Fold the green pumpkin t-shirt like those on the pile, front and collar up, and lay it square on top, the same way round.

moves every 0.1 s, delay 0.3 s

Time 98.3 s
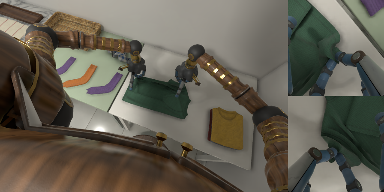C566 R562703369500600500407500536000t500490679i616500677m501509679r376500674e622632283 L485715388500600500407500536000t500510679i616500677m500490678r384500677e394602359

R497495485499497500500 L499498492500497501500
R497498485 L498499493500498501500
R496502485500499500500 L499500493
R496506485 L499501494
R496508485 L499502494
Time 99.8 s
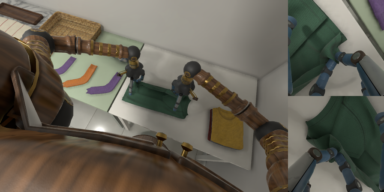C566 R556709347500600500405500531000t500490679i616500677m501509679r376500674e625639269 L482717379500600500405500531000t500510679i616500677m500490678r384500677e390605355

R498508490 L499502496
R498507491 L500502496
R498506491 L500502497
R498506491 L500501497
R498506492 L499501497
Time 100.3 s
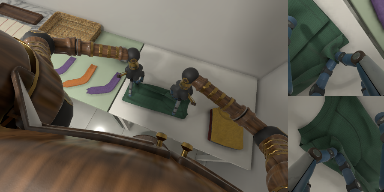C566 R554714342500600500405500531000t500490679i616500677m501509679r376500674e624642265 L482719378500600499405500531000t500510679i616500677m500490678r384500677e389606355

R499505493 L499501497
R499504493 L500501497
R499504493 L500501497
R499504494 L500501498
R500502496
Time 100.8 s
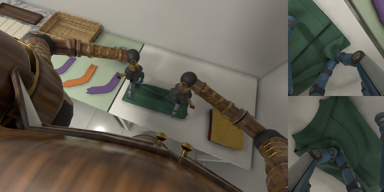C566 R553718338500600500405500531000t500490679i616500677m501509679r376500674e624643262 L481720377500600500405500531000t500510679i616500677m500490678r384500677e389606354

L500500498
hold
hold
hold
hold
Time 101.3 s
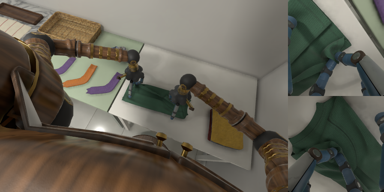C566 R553719336500600500405500531000t500490679i616500677m501509679r376500674e624644260 L481721376500600499405500531000t500510679i616500677m500490678r384500677e389607354

R500501497 L500500499
R500501495 L499500499501500500500
R499501495 L499501498
R499501495 L499501498
hold
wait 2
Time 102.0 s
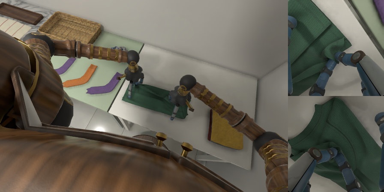C566 R552720335500600500405500531000t500490679i616500677m501509679r376500674e624644260 L481721376500600500405500531000t500510679i616500677m500490678r384500677e389607354

hold
Rt500523485i503500499m499468476r496500498 Lt500479485i502500499m500529478r498500499
Rt500510492i514500492m499484488r492500494 Lt500492493i513500493m500514489r486500492
Rt500494498i524500486m499504497r485500489 Lt500506498i521500488m500495498r483500491
Rt500489500i518500489m499512500r488500491 Lt500511501i523500486m500488501r478500486
Rt500488501i515500489m499514501r487500490 Lt500512502i518500487m499486503r482500487
Rt500493501i508500493m500510502r491500492 Lm499489503r488500490
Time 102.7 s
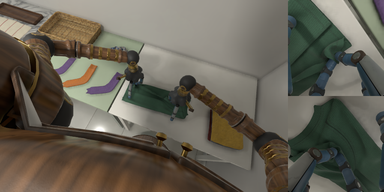C566 R552720335500600500405500531000t500490679i620500675m501509679r373500672e624644259 L481721376500600500405500531001t500511678i620500675m500490678r380500675e389607353

Rt500498500i508500492m500503501 Lt500502500m500496501
Rt500501500 Li504500496m500501500
Rt500503499i503500497m500497499r499500499 Lt500499500
Rt500506497i501500499m500492496r503500503 Lm500501500
Rt500506498i496500503m500492496r507500506 Li503500497
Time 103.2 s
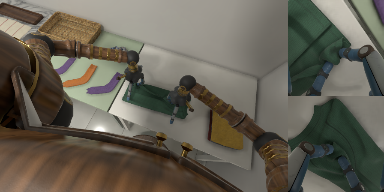C566 R552720335500600500405500531024t500478679i643500660m500522679r356500659e624644259 L481721376500600500405500531027t500523679i642500661m500477679r355500658e389607353

Rt500503499i494500505m500496498r508500506
Ri496500503r508500506
Rt500499501m500502501r508500506 Li503500497
R500500498t500497501i502500498m500503502r505500504 L500499498t500505500m500494500
R500500497t500497501m500504502r502500502 L500499497t500511500i503500497m500489500
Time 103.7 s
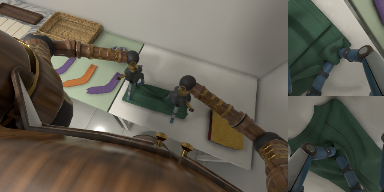C566 R552720335500600500405500531010t500485676i635500667m500514675r361500663e624644259 L481721376500600500405500531024t500522679i642500661m500478679r354500657e389607353

R500499496t500498501r498500498 L500499496i503500497
R499499495i502500498r495500497 L500499496i503500497
R499500495i503500498m500501501r494500496 L499499496i503500497
R499500495i504500497m500501501r495500496 L499499495i503500497
R499500494i504500497r495500496 L499499495500499500500
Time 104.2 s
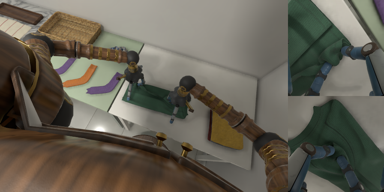C566 R552720334500600500405500531016t500482678i636500666m500518677r367500668e624645259 L480721375500600500405500531042t500531679i640500663m500470679r354500657e388607353

R499500493 L499499494
R499499493i502500498 L499498494
R498499493i502500498r496500496 L499498493i506500495
R498499492 L499498493
R498499491 L498498492
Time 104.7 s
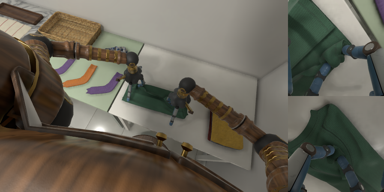C566 R551720332500600500405500531018t500481678i641500662m500519678r360500663e625645257 L480721373500600500405500530046t500533679i637500665m500467679r354500657e387608352

R498499491i501500499 L498497492i505500496e499496501
R498498490 L498495492i505500496
R498496490 L497494491i505500496
R498495491t500498501i503500498m500502501r493500494 L496493491i504500496
R498494492500502500500 L496492491500498500500
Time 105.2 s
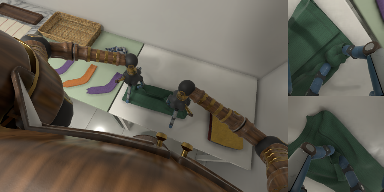C566 R550720328500600500405500531018t500481678i643500660m500519678r361500663e625645255 L479721370500600500405500530046t500533679i640500663m500467679r354500657e386607352

R498495494500504500500r495500496 L497493491500497500500i503500497
R499497497r498500498 L498496495i505500496
Rr499500499
Li502500498
hold
